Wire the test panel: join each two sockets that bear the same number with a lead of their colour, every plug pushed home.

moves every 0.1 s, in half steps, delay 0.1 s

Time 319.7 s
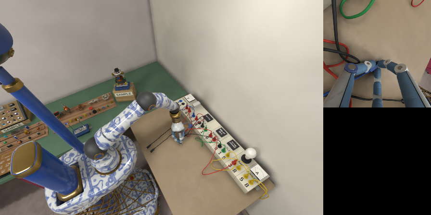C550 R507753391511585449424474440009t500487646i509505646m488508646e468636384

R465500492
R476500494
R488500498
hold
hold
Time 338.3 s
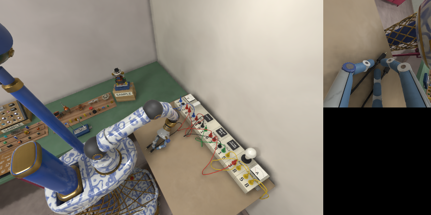C550 R465754382444567451418463543016t500485646i515508647m486509647e476644376

R500506500t500503501i495497500m505496500
R498506499t500503501i495497500m504496500
R497506501t500503501i495497500m504496500
Rt500503501i494497500m504496500
Rt500504500i494497499m505496499
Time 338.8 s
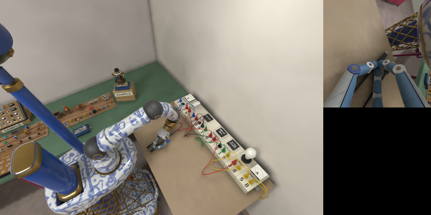C550 R465754382444567450418463543001t500493646i508504648m493506648e476644376

Rt500505500i493496499m506495499
Rt500501500i495497498m503496498
Rt500505497i490494494m508493494
R498504499t500507496i488492492m511491493
R497498498
R497490498
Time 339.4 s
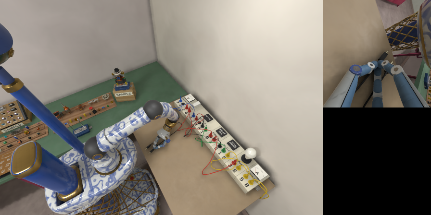C550 R465754382444567450418463543000t500494647i506504648m494506648e476644376

R495474497
R492460493t500507497i490494494m510493494
R492458493t500506498i492495496m508494496
R492460493
R494472494
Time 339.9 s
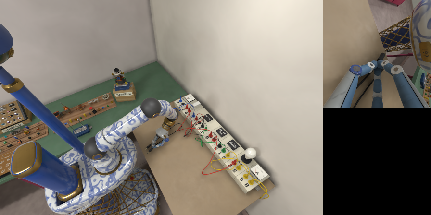C550 R463747381445567451417463543000t500493647i506503648m494505649e474637374

R497484498i491495495
hold
R500498500
hold
hold
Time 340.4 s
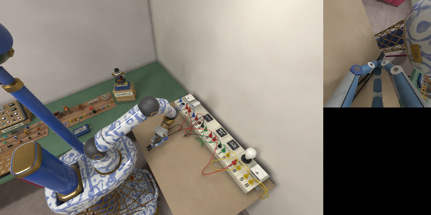C550 R462743380444567451418463543000t500493648i506504649m494505649e472634373

R503474502502500497500
R510448503506500494500
R521430507514502487500
R535422515520502481500
R550424521523500476500
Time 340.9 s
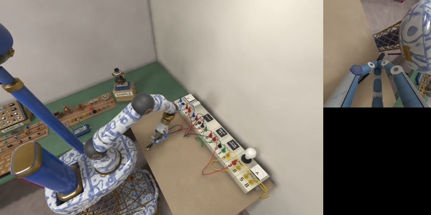C550 R466731382450575457415467541000t500493648i506504649m494505649e468624369

R562430528524500472500
R570440530527502472500m509493495
R575448530530502471500t500507496i490494494m509493494
R574456532531500469500t500506497i491494495
R576462533530500466500t500507496i490494494
